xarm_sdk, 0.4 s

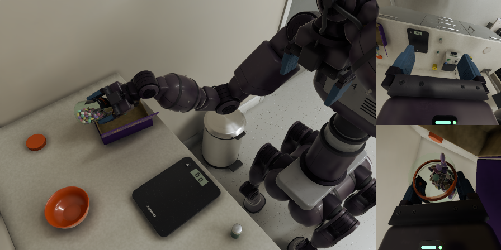R 743 -502 118, 89 -31 -33, 8 83 -54, 71. L 459 -23 442, 0 0 -100, 0 100 0, 94. Camera 898 164 841, -38 -48 -79, -79 61 0
right.set_servo_cartesian([742.7, -501.7, 118.3, -121.6, 50.3, -134.3])
right.set_gripper_position(642)
left.set_servo_cartesian([459.2, -22.8, 441.7, -179.9, 0.0, -180.0])
left.set_gripper_position(850)

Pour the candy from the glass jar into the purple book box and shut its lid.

right.set_servo_cartesian([735.2, -507.6, 132.9, -114.5, 58.1, -131.8])
right.set_gripper_position(497)
left.set_servo_cartesian([458.9, -22.6, 441.8, -179.9, 0.0, -180.0])
